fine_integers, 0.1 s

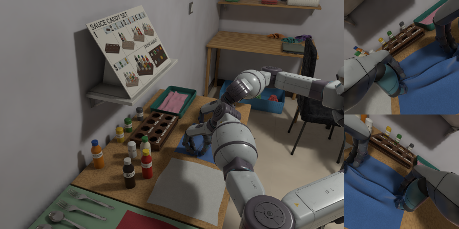R 728 -76 21, 0 1 -100, 100 -4 0, 28, tips 21 25 154, 30 73 155, 6 73 154. L 736 113 21, 1 0 -100, -100 3 -1, 24, tips 21 -27 153, 30 -71 155, 6 -73 154. Base. Camera 525 982 768, 30 -79 -53, -94 -35 0
72752,-7566,2061,-22652,-21683,-76,2757,2071,2485,15393,2956,7262,15469,593,7301,15448,73600,11339,2061,-21816,22572,-90,2407,2092,-2746,15326,3008,-7102,15486,608,-7285,15447,0,0,0

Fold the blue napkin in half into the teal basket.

73341,-7644,1660,-22703,-21685,-97,1295,2126,3585,15342,2960,6762,15472,593,6801,15448,74044,11341,1663,-21810,22553,-67,466,2091,-3439,15330,3008,-6504,15487,608,-6785,15448,5,-6,1
